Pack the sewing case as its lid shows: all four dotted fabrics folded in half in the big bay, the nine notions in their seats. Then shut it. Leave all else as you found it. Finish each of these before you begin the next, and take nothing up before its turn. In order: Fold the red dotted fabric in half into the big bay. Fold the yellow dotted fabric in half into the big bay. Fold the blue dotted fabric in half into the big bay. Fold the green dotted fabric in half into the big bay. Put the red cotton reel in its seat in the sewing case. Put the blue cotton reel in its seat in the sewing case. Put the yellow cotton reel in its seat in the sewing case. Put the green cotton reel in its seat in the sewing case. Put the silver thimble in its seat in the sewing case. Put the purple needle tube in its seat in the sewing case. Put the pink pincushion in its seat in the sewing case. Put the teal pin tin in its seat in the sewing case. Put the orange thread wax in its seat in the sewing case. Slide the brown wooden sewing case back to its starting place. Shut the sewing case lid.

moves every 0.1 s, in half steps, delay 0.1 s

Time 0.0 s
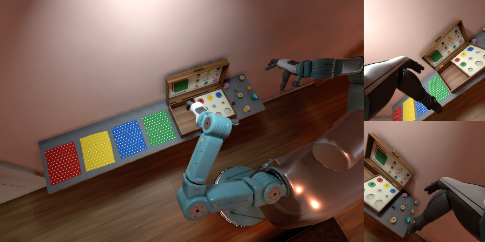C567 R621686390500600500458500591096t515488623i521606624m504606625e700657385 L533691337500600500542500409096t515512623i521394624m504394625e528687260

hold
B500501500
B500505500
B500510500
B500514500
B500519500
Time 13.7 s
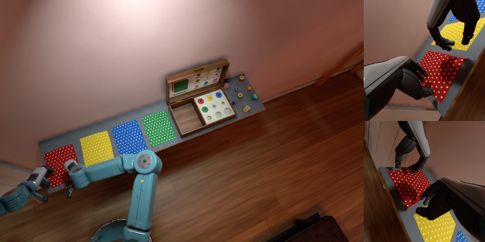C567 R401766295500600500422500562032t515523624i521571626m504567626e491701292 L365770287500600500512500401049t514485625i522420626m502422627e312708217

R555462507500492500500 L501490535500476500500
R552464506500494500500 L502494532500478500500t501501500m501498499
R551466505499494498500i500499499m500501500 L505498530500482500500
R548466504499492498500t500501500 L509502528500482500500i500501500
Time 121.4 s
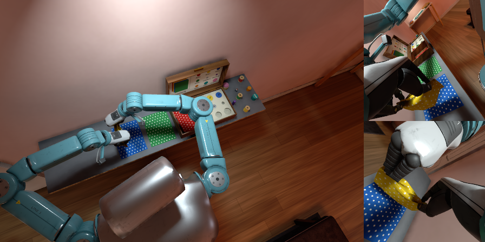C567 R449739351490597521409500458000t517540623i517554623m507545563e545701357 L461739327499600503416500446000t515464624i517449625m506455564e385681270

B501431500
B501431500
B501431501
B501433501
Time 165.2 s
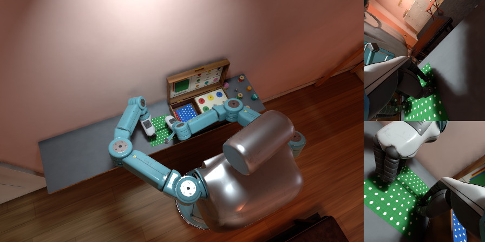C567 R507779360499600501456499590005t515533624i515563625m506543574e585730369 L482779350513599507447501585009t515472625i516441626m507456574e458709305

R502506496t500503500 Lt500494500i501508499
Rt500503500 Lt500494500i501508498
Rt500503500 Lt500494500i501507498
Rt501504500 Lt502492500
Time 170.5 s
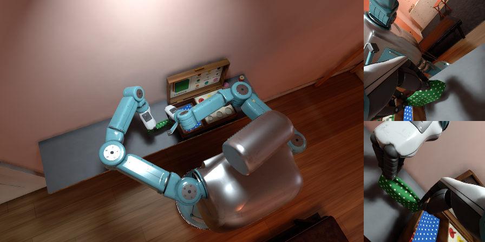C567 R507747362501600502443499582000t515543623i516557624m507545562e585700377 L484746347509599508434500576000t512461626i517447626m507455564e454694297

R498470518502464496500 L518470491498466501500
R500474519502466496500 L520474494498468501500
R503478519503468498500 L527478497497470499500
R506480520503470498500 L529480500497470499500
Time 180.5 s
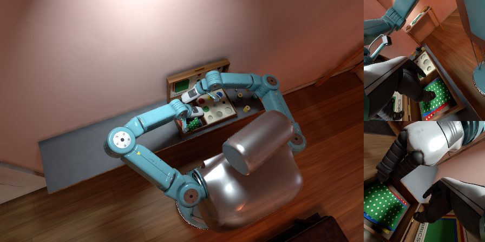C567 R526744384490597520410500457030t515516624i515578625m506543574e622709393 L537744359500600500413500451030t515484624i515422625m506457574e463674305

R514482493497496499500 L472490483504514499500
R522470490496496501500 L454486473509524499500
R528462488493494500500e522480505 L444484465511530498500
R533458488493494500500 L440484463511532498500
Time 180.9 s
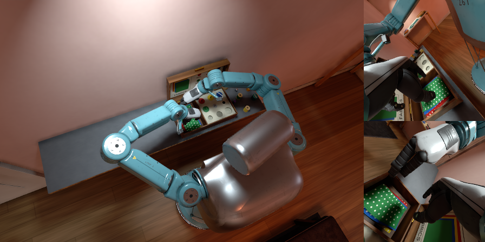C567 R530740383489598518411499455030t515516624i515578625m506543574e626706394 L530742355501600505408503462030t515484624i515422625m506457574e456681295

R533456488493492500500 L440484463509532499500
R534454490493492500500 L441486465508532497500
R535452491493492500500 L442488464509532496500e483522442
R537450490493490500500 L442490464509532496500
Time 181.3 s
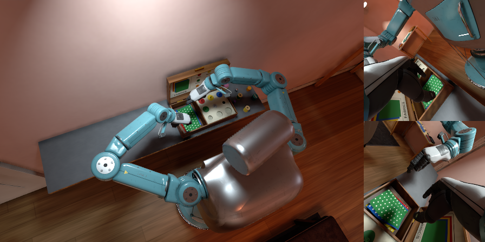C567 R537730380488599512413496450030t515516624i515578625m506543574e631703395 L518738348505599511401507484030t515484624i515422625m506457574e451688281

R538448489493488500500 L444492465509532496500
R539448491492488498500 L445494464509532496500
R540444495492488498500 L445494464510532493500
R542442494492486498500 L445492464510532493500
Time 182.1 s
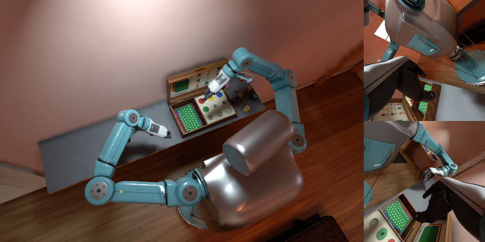C567 R554706376487599499425489435030t515516624i515578625m506543574e639696394 L496735333523595520406516531030t515484624i515422625m506457574e449695266

R538442499493484497500e503472498 L456500469504532492500
R535444499494484499500e503472498 L459500470504532492500
R534444501494486499500 L460500472503532491500e499498503
R533446502494486499500 L462500472503532491500e500494507
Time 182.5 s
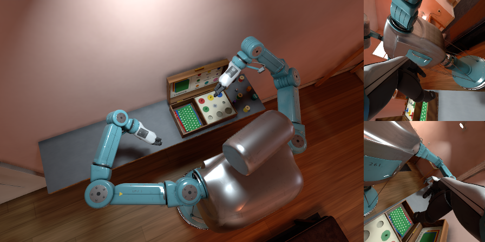C567 R562694376488599493433486427030t515516624i515578625m506543574e639690394 L487735326533593518417520553030t515484624i515422625m506457574e449696265

R532446501494486499500 L464500474503532491500
R530448502494484499500 L466502474503532491500
R529450505494484499500 L468502478501532490500
R524458503497488499500 L475502480500526493500
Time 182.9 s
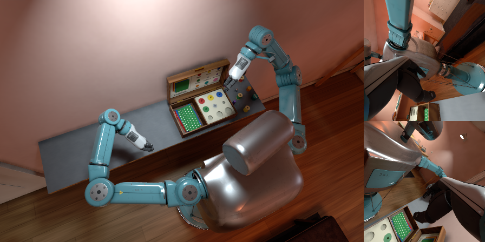C567 R569683376489599487441483421030t515516624i515578625m506543574e637686393 L480735320544589511433524571030t515484624i515422625m506457574e449696267

R517470503499492498500 L484500487501518494500
R508484502499496498500 L491500494501510497500
hold
hold
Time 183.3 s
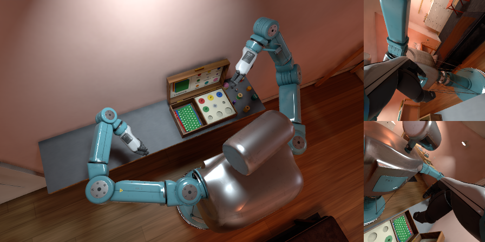C567 R572677376490598486445483418030t515516624i515578625m506543574e636683393 L477735318548587507443526578030t515484624i515422625m506457574e449697268

L502500499
hold
Rt500499501i500501501m500500501
Rt500493501i501508501m500501511
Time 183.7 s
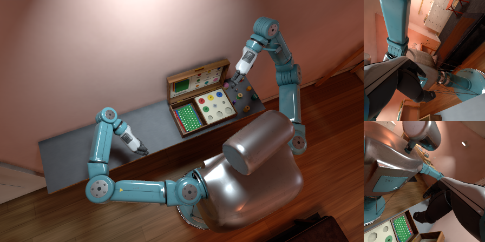C567 R572677376490598486445483418030t515516624i515578625m506543574e636683393 L477735318548588506443526578030t515484624i515422625m506457574e449697268

Rt500484501i503517501m498514535
Rt500477499i505520500m498537546
Rt500479498i505518498m498557536
Rm500542515
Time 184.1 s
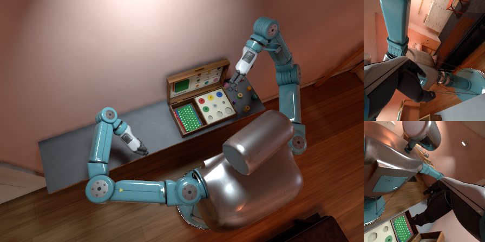C567 R572677376490598486445483418061t515500626i518595627m504557610e636683393 L477735318548588506443526578030t515484624i515422625m506457574e449697268

Rm501525501
Ri500502499m500512499
hold
hold
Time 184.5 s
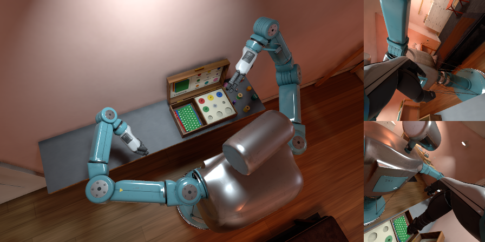C567 R572677377490598486445483418096t515488623i521603625m504604625e636683393 L477735318548588506443526578030t515484624i515422625m506457574e449697268

R513508506502504499500t500509501i500496500m500492500 L499500498498494501500
R529516515504508499500t500515502i500491500m500488500 L496498498498486504500
R546524522506512498500t500517501i500492499m500488500 L498494497499476506500
R554530527506514498500t500514500i500495498m500488500 L497494495498470508500
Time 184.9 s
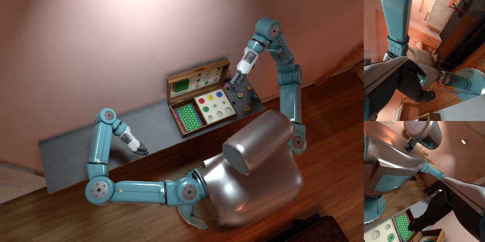C567 R575679378490599487442484420086t515496624i521596627m504598625e639684393 L477735317547588507439526575030t515484624i515422625m506457574e449697266

R556534530508516497500t500512500i500493499m500488500e565516493 L496494493497468509500
R555534533508516497500t500506500i500489500m500488500 L494494494496468508500
R554534534508516497500t500506500i500488500m500495500 L494496494497468507500
R551536534506516498500i500495500m500495500 L493496497497468507500
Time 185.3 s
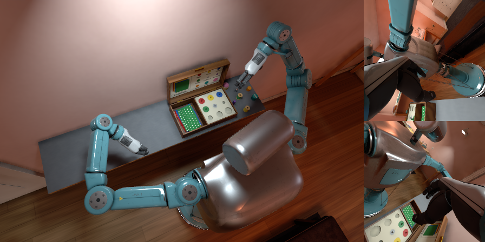C567 R588687385491599494432490427056t515512624i521583625m504582625e656690391 L476733317538591516421523557030t515484624i515422625m506457574e450698257

R549538535506516498500t500499500i501500500m500499500 L492498496496468508500
R546538534507514496500t501506500i500496500m500496500 L494498494494468506500
R545538535507514496500t500501500i500498500m500498500 L494498494496470505500
R542538535506514498500t500506500i500496500m500498500 L492498496496470505500
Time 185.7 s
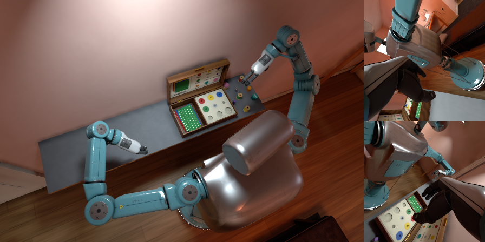C567 R598695393492600500425494434047t515516624i521578625m504578625e666695387 L474733316529594521409520536030t515484624i515422625m506457574e451699249

R540538536506516498500t500499500i501500500 L492498496494468506500
R539540537506514498500i501500500e541510478 L494498494493468504500
R536540536506514498500i500501500 L492498496495468503500
R533540536504514499500 L492498496495470503500
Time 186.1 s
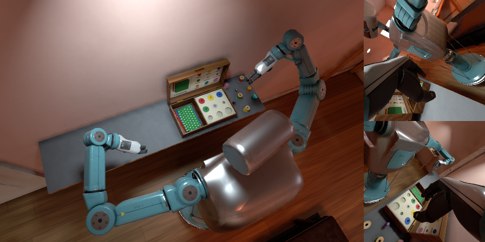C567 R606703401493600505418497443046t515516624i522577625m504577625e675698383 L472733315520595522402518513030t515484624i515422625m506457574e453700243

R532542534503514498500 L492498496493470504500
R529542533503514498500 L492500496492470503500
R526542533504512499500 L491500497494468502500
R524542532503512501500 L491500497494468502500e511512476
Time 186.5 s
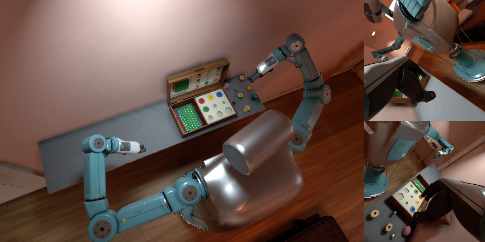C567 R613712408495600508413499451047t515516624i521578625m504577625e680701379 L470732314513597521402515490030t515484624i515422625m506457574e456701237

R522544533503512501500 L491500497494470502500e511512476
R520544534503512501500e508510494 L491500497494470502500e510512479
R518544534502512499500e514504486 L491500494494470502500
R518546534503512501500 L489502495491468501500
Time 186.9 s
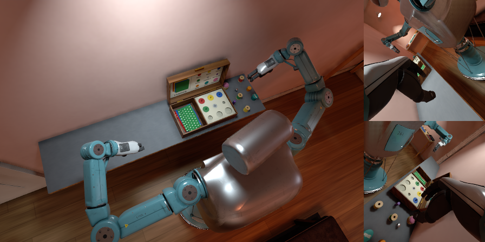C567 R617721415495599510409500459047t515516624i521578625m504577625e683703377 L468732313507598519406513468030t515484624i515422625m506457574e458703233

R515548538503512501500 L489504495491468501500
R513548542502512499500 L489504498493470500500
R510548541502512499500 L488504496493470500500
R510548541503512501500 L487504494493468500500e511510481
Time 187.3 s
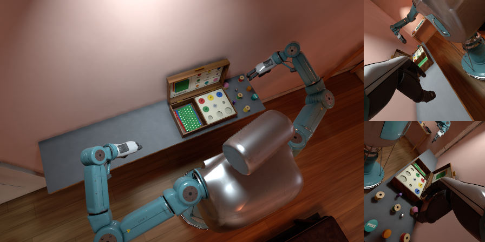C567 R621731423496599511406500467047t515516624i521578625m504577625e684706376 L465733312503599515416510447030t515484624i515422625m506457574e460704229

R509550542503510501500 L488504493493468500500e511510481
R507550543503510501500 L488506496493468500500e511508481
R504550546501510502500 L488506496493468500500e511504483
R502552547500510500500 L487508494493468500500e509506485
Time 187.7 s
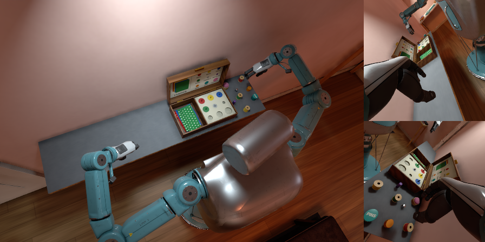C567 R622741432497599513403500475047t515516624i521578625m504577625e681709378 L462734311500600509431507428030t515484624i515422625m506457574e463705225

R499554546502510499500 L485508495493470500500
R499554546503510501500 L485508495494470499500
R498554547503510501500 L487508494494468499500
R495552544500510500500 L487508494493468497500
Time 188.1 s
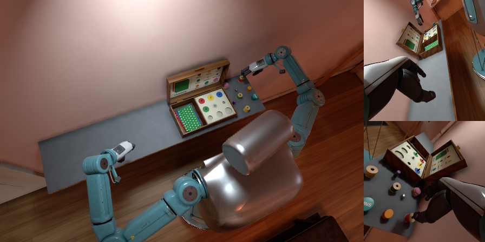C567 R622751441497599513402500481047t515516624i521578625m504577625e677712380 L460736310499600505446504416030t515484624i515422625m506457574e464706223

R493544536500508500500 L488508496494474499500
R494532528 L491506497496482501500
R497516514502502499500 L495502496497492499500
hold
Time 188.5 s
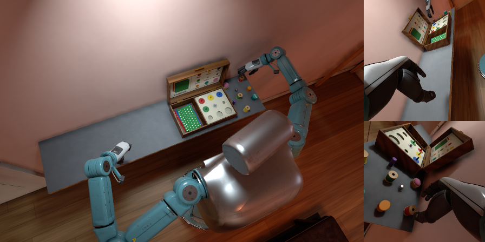C567 R621761449498599513401499486047t515516624i521578625m504577625e670716384 L457737308499600500464500407030t515484624i515422625m506457574e466705221

L500500500500500500500
hold
hold
R499510503
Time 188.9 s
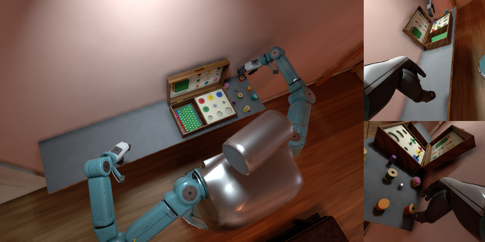C567 R621761449498599514401500486047t515516624i521578625m504577625e670716384 L457737308500600500464500407030t515484624i515422625m506457574e466705221

R501518504
R502528506
R501534504
R499536503
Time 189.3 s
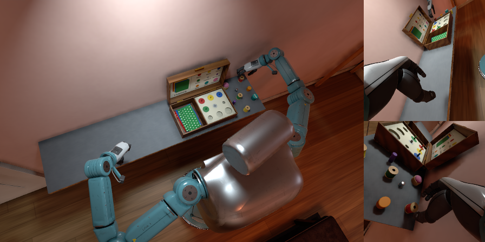C567 R621765450498599514401500486047t515516624i521578625m504577625e669718384 L457737308500600500464500407030t515484624i515422625m506457574e466705221

R498534501
R500532500
R500530500e497504499
R500524500
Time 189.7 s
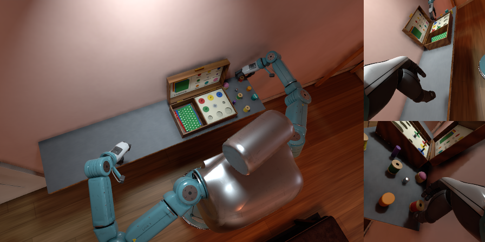C567 R621773451498599514401500486047t515516624i521578625m504577625e667720384 L457737308500600500464500407030t515484624i515422625m506457574e466705221

R500516500
R500508500
hold
hold
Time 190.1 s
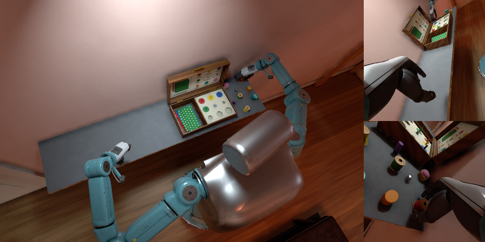C567 R621775451498599514401500486047t515516624i521578625m504577625e667721384 L457737308500600500464500407030t515484624i515422625m506457574e466705221

R500500500t500503500i500497500m500497500
Rt500508500i500492500m500492500
Rt500512500i500488500m500488500
Rt500511500i500488500m500488500
Rt500509500i500495500m500495500
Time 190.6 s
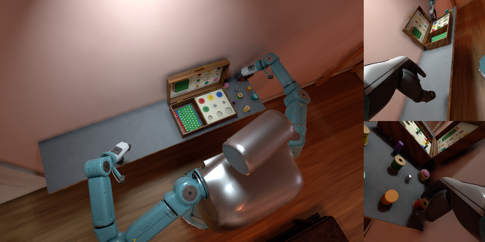C567 R621776451498599514401500486028t515525624i521568625m504568625e667721384 L457737308500600500464500407030t515484624i515422625m506457574e466705221

Rt500499500i500499500m500499500
Rt500504499i500497499m500499499
Rt501509497i499493498m500496498
Rt501513496i499492497m500496498
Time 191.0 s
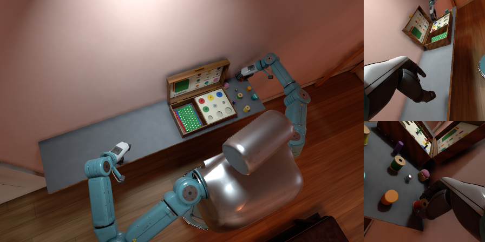C567 R621775451498599514401500486024t515526625i521565625m504565625e667721384 L457737308500600500464500407030t515484624i515422625m506457574e466705221

hold
Rt501511497i500493498m501495499
Rt500508498i500494499m501496499
hold
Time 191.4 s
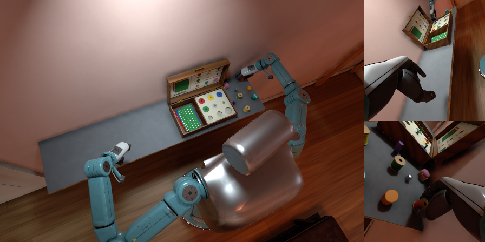C567 R621776451498599514401500486023t515528624i521565625m504565625e667721384 L457737308500600500464500407030t515484624i515422625m506457574e466705221

Rm500496499
hold
hold
R500488500
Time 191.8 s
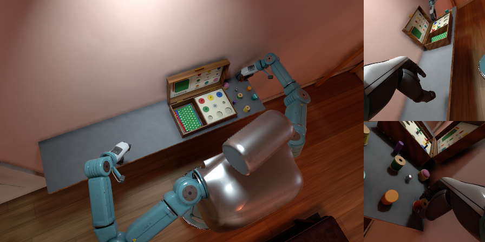C567 R621776451498599514401500486023t515527624i521565625m504565625e667721384 L457737308500600500464500407030t515484624i515422625m506457574e466705221

R499474498
R501460494
R502452492
R505448485500502500500
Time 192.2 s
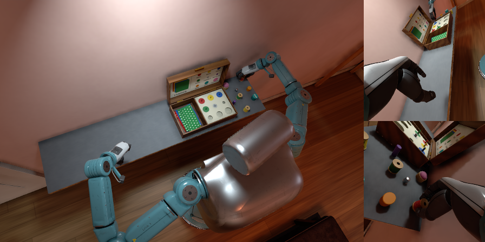C567 R621771450498599514401500486023t515527624i521565625m504565625e668719384 L457737308500600500464500407030t515484624i515422625m506457574e466705221

R502448474500504500500
R498448453500508500500
R493448431500512500500
R487450415498516501500
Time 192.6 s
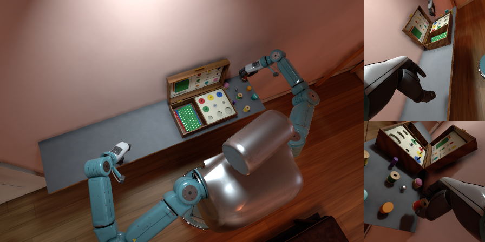C567 R621760444499599514401501489023t515527624i521565625m504565625e676715380 L457737308500600500464500407030t515484624i515422625m506457574e466705221

R481456409499518503500t501511498i500493498m500495498
R471468416499516503500t501512497i499492498
R463478426498516501500t501513497
R453484435498516501500i499492498
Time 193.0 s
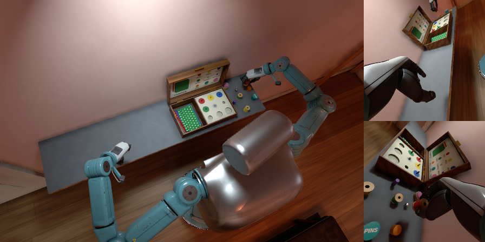C567 R617750425500599515400500503022t515527624i521564625m504565625e690708369 L457737308500600500464500407030t515484624i515422625m506457574e466705221

R443488439498514501500
R434492440498514501500
R428494442500514500500e480504520
R423494445500514500500e472506530
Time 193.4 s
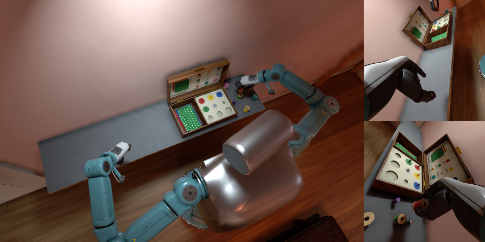C567 R604748412502599514401500514022t515527624i521564625m504565625e689709370 L457737308500600500464500407030t515484624i515422625m506457574e466705221

R420496447498516501500
R420498455498516501500
R418500463499516503500
R411504470498516501500
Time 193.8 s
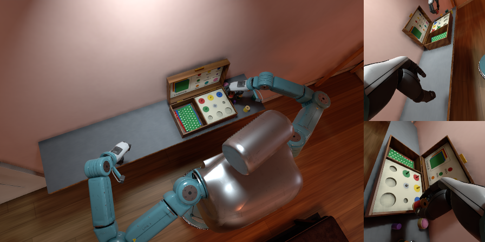C567 R588747402503599514403500524022t515527624i521564625m504565625e678712380 L457737308500600500464500407030t515484624i515422625m506457574e466706221

R402506478500518500500
R400510487500518500500
R406512492501516502500
R421512500501512502500 L500500500
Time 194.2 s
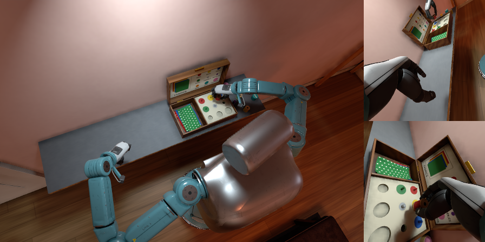C567 R568749398505599513407500536022t515527624i521564625m504565625e656718389 L457737308500600500464500407030t515484624i515422625m506457574e466706221

R436512504500508500500
R449516507
R462516508
R477514508
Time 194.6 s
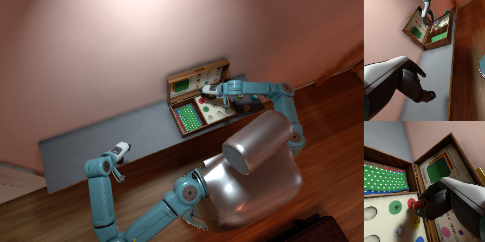C567 R555752398506599512409500541022t515527624i521564625m504565625e644721392 L457737308500600500464500407030t515484624i515422625m506457574e466706221

R488510508
R496506505501500502500
hold
hold
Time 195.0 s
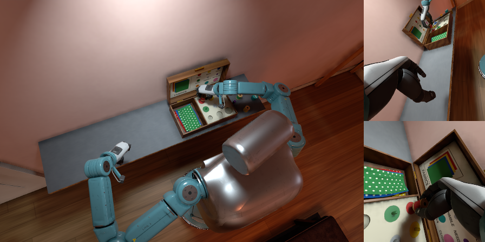C567 R553754400505599513409500541022t515527624i521564625m504565625e643721391 L457737308500600500464500407030t515484624i515422625m506457574e466706221

hold
R499502498
R499504498
R497508499
R498510501
